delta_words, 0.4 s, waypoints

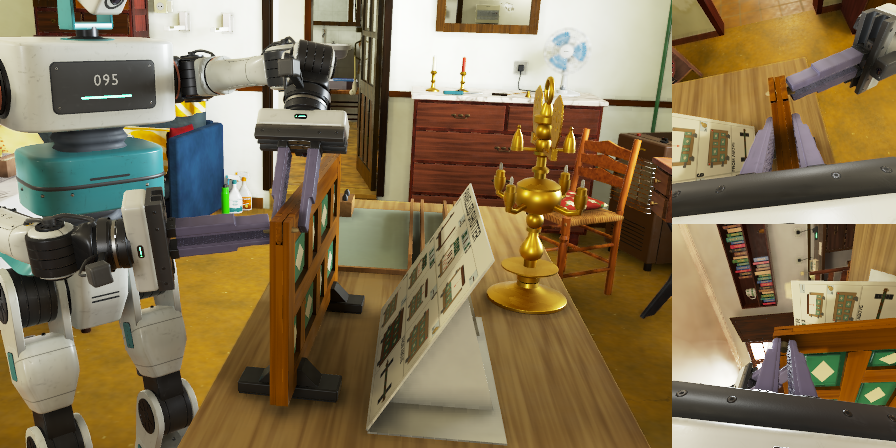R -91 277 884, 98 -8 17, 4 97 25, 11. L -56 280 937, -8 78 -62, -99 2 15, 26. Base. Camera 546, 1 29 96, 100 -3 0

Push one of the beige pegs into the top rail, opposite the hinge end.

R right 1 down 1 close 10 L down 1 close 26 B500500500
